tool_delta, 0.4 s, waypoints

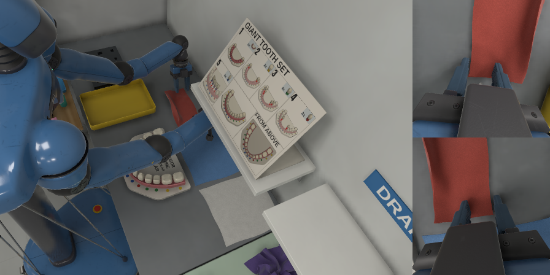R 94 1234 961, -23 86 45, 92 5 39, 43. L 11 1226 1153, 9 94 -33, -92 -5 -39, 43. Base. Camera 1252, 9 81 58, 99 -10 0

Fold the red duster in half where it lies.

R499500502500500500499 L498499507500500500500 B500500500
